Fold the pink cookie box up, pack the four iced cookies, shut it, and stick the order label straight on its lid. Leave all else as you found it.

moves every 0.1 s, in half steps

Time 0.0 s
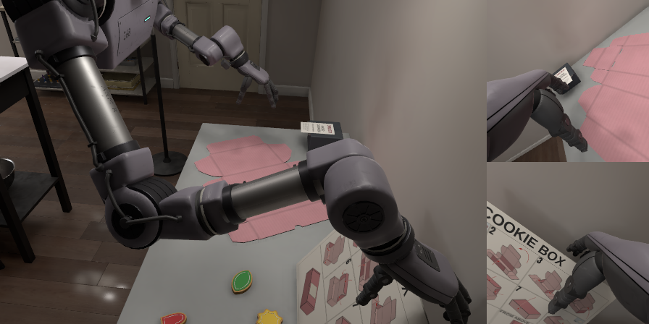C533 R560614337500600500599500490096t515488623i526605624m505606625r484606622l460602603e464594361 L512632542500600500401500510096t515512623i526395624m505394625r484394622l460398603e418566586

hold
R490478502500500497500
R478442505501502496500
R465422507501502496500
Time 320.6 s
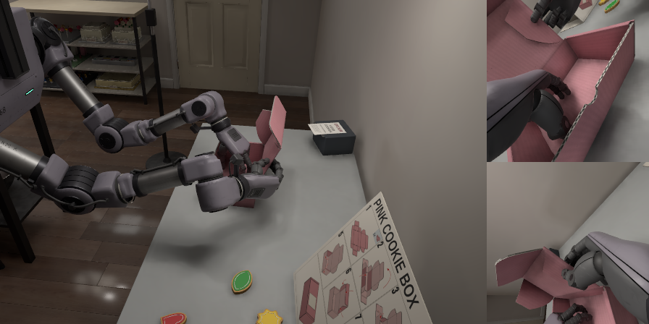C533 R518637461515501599592536486000t515543621i521558624m505558623r488543556l472540551e405637425 L494670496501600500421500561070t515496624i524411625m505410625r489460566l473462560e400647508

R478498507498500472500 Lm500499501
R478498507497500473500t503516493i499492498m500493497 Lt497496500
R485500505497498482500t501505498i500497499m500497499
R493502505500498494500t500499500i500500499m500501500 Lm500499502
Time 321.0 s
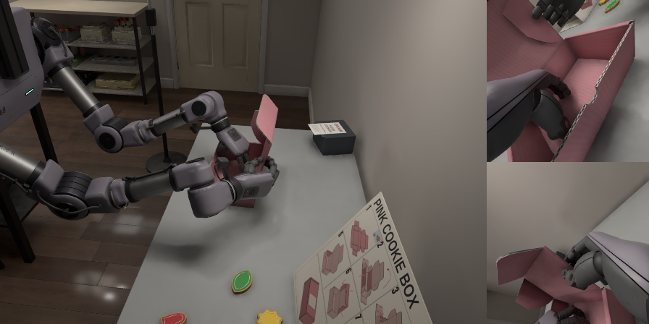C533 R514637461515500599597518485000t516543621i522559625m505558623r488543556l472540551e401641425 L494670496501600500421501561070t515496624i524411625m505410625r489460566l473462560e400647508

Ri500500499
Rt500500499i500501500m500501500
Rt500500499i500501500m500501500
Rt500498500i500503500m500503500 Lm500499501
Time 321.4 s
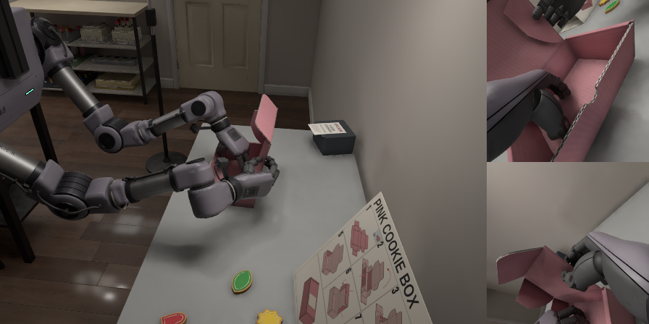C533 R514637462515500599597518486005t515540621i522560624m505560623r488543556l472540551e401641425 L494670496501600500421501561070t515496624i524411625m505410626r489460566l473462560e400647508

Rt500492502i501506501m500507501r500499503l500499502
Rt500488502i501507501r500499505l500499504
Rt500487502i500504501m500504501r500499505l500499504 Lt496496500
R497500497t500489502i500502501m500502501r500499506l500499505
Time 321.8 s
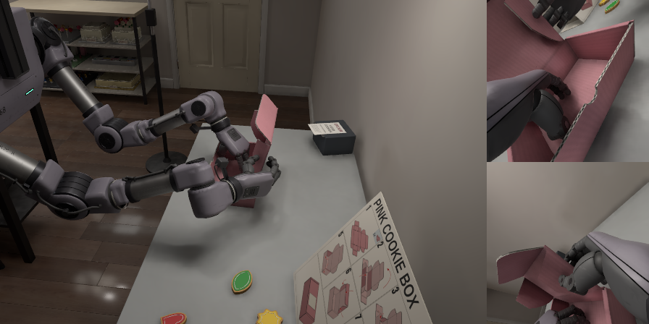C533 R514637462515500599597518486023t515529623i522567625m505566624r488542560l473539554e401641425 L494670496501600500421501561070t515496624i524411625m505410625r489460566l473462560e400647508

R495500485t500488501i500504500m500505501r500499505l500499504
R493502468t500487501i501508500m500508501r500499504l500499504
R491504458t500489500i501506500 Lm500500501
R491504458t500497500
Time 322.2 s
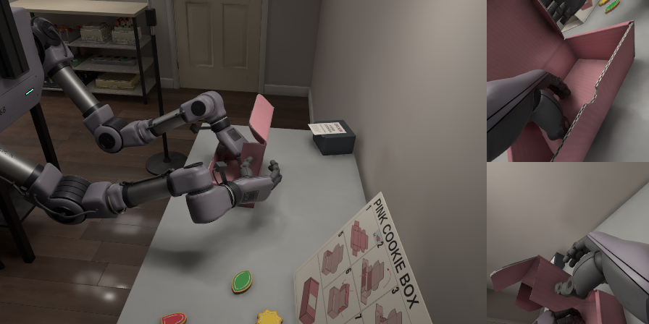C533 R514637457515500599597518485042t515515625i523573625m505572625r489540565l473538559e400642421 L494670496501600500421501561070t515496624i524411625m505410625r489460566l473462560e400647508

R490502460t500504500r500500501
R490502462t500507500
R492502475 Lt496496501
hold
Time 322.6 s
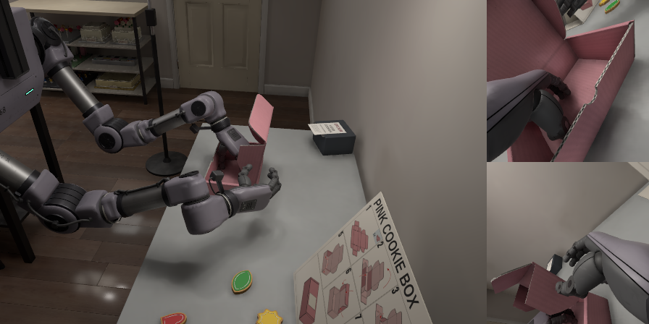C533 R512637449515500599597518486041t515518625i523574625m505575626r489540566l473538559e399643416 L494670495501600500421501561070t515496624i524411625m505410625r489460566l473462560e400647508

hold
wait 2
Lt499497500i500502500m500502500
R494504500 Lt500493500i500504500m500504499r500499498l500500498
R493504502 Lt500490500i500506500m500506499r500500497
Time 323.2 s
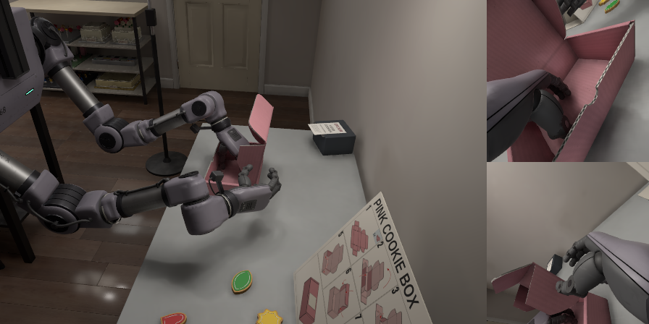C533 R512637449515500599597518486040t515519625i523574625m505575626r489540566l473538559e399643416 L494670495501600500421500561069t515496625i524413625m505412625r489460564l473462559e400647508

Lt500490500i500503500m500505500r500500497l500500497
Lt500492500i500502500m500501500r500500497
L492526501498502499500t500495500i500501500m500498500r500500497l500500498
Lt500496500r500499498l500500498
L494518500t499497500i500500501m500497500l500499498
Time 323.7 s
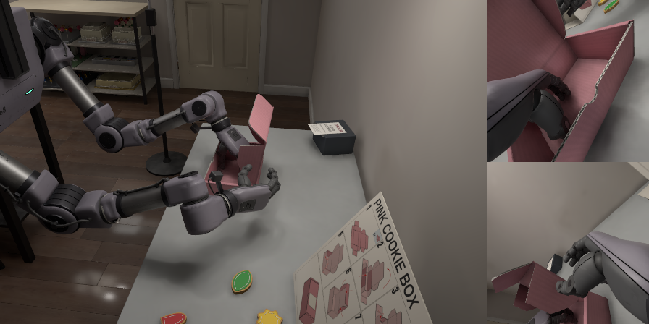C533 R512637449515500599597518486040t515519625i523574625m505575626r489540566l473538559e399643416 L494670496500600500421500562067t516495624i524412625m505414624r489460560l473462556e400647509

L497506500500500500500t499498501m500497501r500499501l500499500
L500496500r500500502l500500501
L500488500r500500503l500501502
L500468500500500500500t500502499i500499499m500499500r500501505l500501504
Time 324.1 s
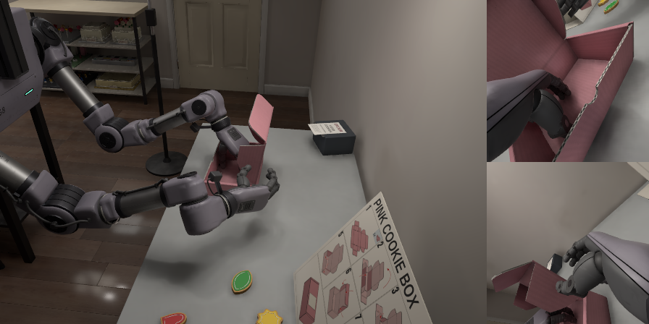C533 R511637449515500599597518486040t515519625i523574625m505575626r489540566l473538559e399643416 L493669496500600500421500562067t515493625i524412626m505411625r489459562l473462556e401647509

L501440498t500502499
L501436498
L500464500t500501500
hold
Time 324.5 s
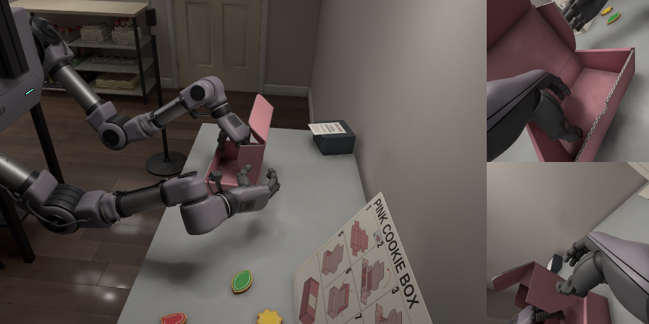C533 R512637449515500599597518486040t515519625i523574625m505575626r489540566l473538559e399643416 L494658496500600500421500562069t515495624i524411625m505411625r489460566l473462559e404644507

hold
hold
R503500500 L503502500
R504500498 L503496500
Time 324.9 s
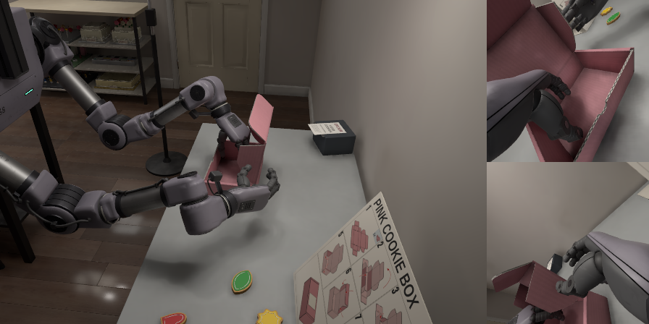C533 R512637449515500599597518486040t515519625i523574625m505575626r489540566l473538559e399643416 L494658496500600500421500562070t515496624i524411625m505411625r489460566l473462559e404644508

L500462500
R501502493t500499500i500501500m500501500 L500428500
R492514464490502502500t500495500i500505500m500505500 L497442500
R482528429479504506500t500492500i501508500m500508500 L490476499
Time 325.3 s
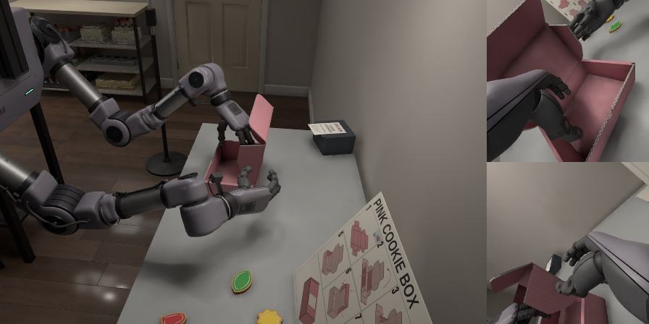C533 R512638446515503599597518485043t515518625i523576625m505576626r489540566l473538559e399643414 L494648496501600500421500562070t515496624i524411625m505411625r489460566l473462559e408640507

R473536411475506510500t500490500i501510500m500510500 L483496498
R470534409475506510500t500491500i501508500m500508500 L484498500
R472530413475506508500 L490496502
R471526414475504508500 L489496501
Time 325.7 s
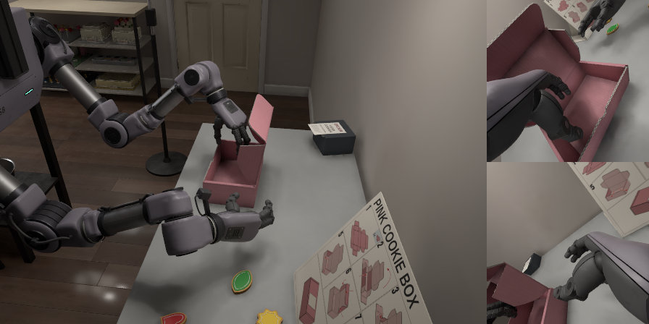C533 R506646426519522596595521476064t515507625i524586625m505586626r489540566l473538559e394646403 L491646496500600500421500562070t515496624i524411625m505411625r489460566l473462559e406641506

R468524417475504510500i500501500 L486498501
R467520416475506510500 L487496500
R464520416475508510500 L489494501
R462516415474508512500 L486496501
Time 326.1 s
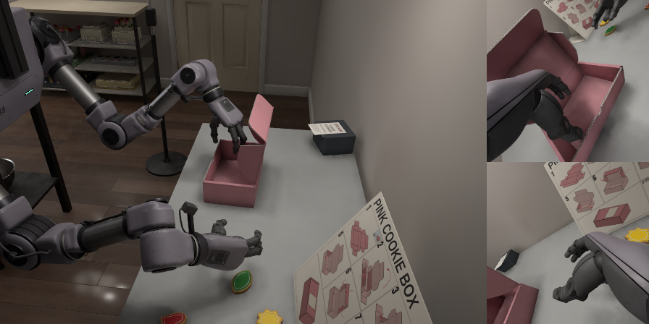C533 R499651407521541589592523468066t515506625i524587625m505587626r489540566l473538559e388647393 L488646496500600500421500562070t515496624i524411625m505411625r489460566l473462559e405642505

R461512417475506513500 L486498501
R460508418475508513500 L486496501
R457506418474508512500 L486494501
R455504420474508512500 L486496501
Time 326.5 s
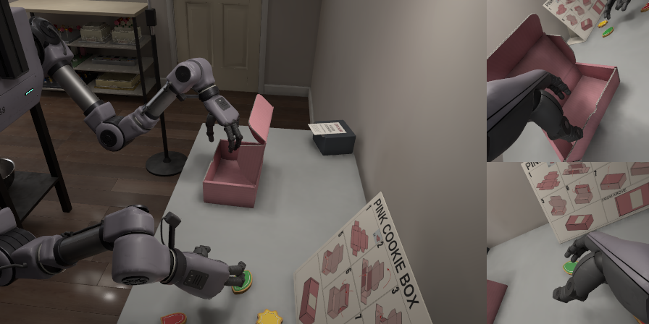C533 R491654390521557579588524459066t515506625i524587625m505587626r489540566l473538559e382647382 L485645496500600500421500562070t515496624i524411625m505411625r489460566l473462559e403643504

R453500420473508513500 L487496502
R451496419473510513500 L487496502
R451492421473510513500 L485496503
R449488425473510513500 L485496503
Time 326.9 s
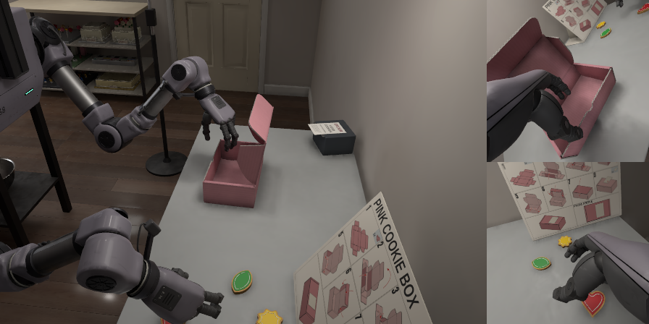C533 R479654370520576562581522446066t515506625i524587625m505587626r489540566l473538559e375644372 L482644497500600500421500562070t515496624i524411625m505411625r489460566l473462559e402644503

R449482427474512512500 L486496501
R452482433474512512500 L486496501
R471488460484506507500
R492496488
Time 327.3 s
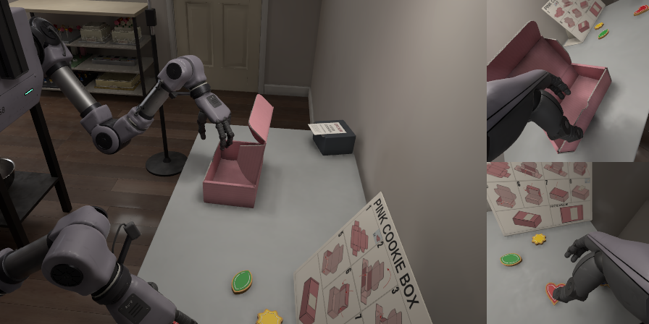C533 R470651356518587546576518437066t515506625i524587625m505587626r489540566l473538559e369641364 L479643497500600500421500562070t515496624i524411625m505411625r489460566l473462559e401645503

R500500500499500502500
hold
hold
L499500502
